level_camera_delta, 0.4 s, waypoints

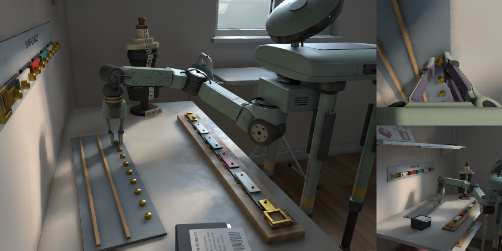R -265 481 1073, 0 100 0, 96 0 28, 16. Base. Camera 514, 1 37 93, 100 -2 0

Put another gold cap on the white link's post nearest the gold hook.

R532450515500500500498 B500500500
